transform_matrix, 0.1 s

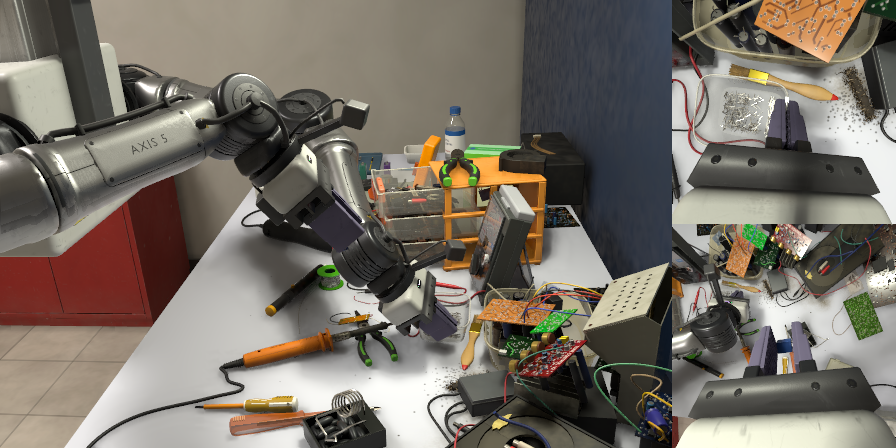R 532 -271 1038, 60 12 -79, 19 -98 0, 21. L 643 -86 793, 63 12 -77, -7 -97 -21, 3. Base. Camera 636 -921 1322, -16 91 -39, 99 14 -7
right matrix: 0.773 0.189 0.605 0.532 0.148 -0.982 0.118 -0.271 0.616 -0.001 -0.787 1.038; gripper: 0.021
left matrix: 0.774 -0.072 0.630 0.643 -0.188 -0.975 0.120 -0.086 0.605 -0.212 -0.768 0.793; gripper: 0.003
base: 0.000 0.000 0.000

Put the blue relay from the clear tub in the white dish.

right gripper: 0.016
left matrix: 0.774 -0.072 0.630 0.642 -0.188 -0.975 0.120 -0.086 0.605 -0.211 -0.768 0.802; gripper: 0.000
